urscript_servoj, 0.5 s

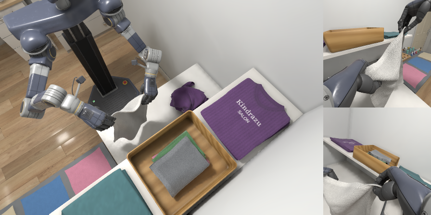R joints 33 85 -45 82 70 -78 28, 609 -108 476, 15 39 -91, 93 25 26, 0, tips 16 43 123, 21 56 125, 4 55 124, -12 51 122, -28 53 109. L joints 20 48 -23 96 53 -85 23, 555 62 347, 0 -61 -80, -95 25 -18, 0, tips 16 -41 123, 20 -58 126, 4 -55 125, -12 -50 122, -28 -52 109. Torso joints 601. Base. Camera 959 -88 1286, -30 21 -93, 58 81 0
servoj([0.5790, 1.4887, -0.7897, 1.4227, 1.2204, -1.3589, 0.4903]) # right
rq_move(255) # right
set_thumb([0.016, 0.043, 0.123]) # right
set_index([0.021, 0.056, 0.125]) # right
set_middle([0.004, 0.055, 0.124]) # right
set_ring([-0.012, 0.051, 0.122]) # right
set_little([-0.028, 0.053, 0.109]) # right
servoj([0.3465, 0.8347, -0.4080, 1.6824, 0.9195, -1.4814, 0.3939]) # left
rq_move(255) # left
set_thumb([0.016, -0.041, 0.123]) # left
set_index([0.020, -0.058, 0.126]) # left
set_middle([0.004, -0.055, 0.125]) # left
set_ring([-0.012, -0.050, 0.122]) # left
set_little([-0.028, -0.052, 0.109]) # left
set_torso([0.601])
set_base([0.000, 0.000, 0.0000])

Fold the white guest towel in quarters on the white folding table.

servoj([0.5995, 1.4303, -0.7945, 1.4309, 1.1945, -1.2937, 0.4372]) # right
set_thumb([0.018, 0.059, 0.116]) # right
set_index([0.020, 0.046, 0.121]) # right
set_middle([0.005, 0.052, 0.123]) # right
servoj([0.3749, 1.0405, -0.4813, 1.6464, 0.7885, -1.5304, 0.3579]) # left
set_thumb([0.017, -0.058, 0.116]) # left
set_index([0.021, -0.045, 0.122]) # left
set_middle([0.005, -0.051, 0.123]) # left
set_base([0.000, 0.000, -0.0001])
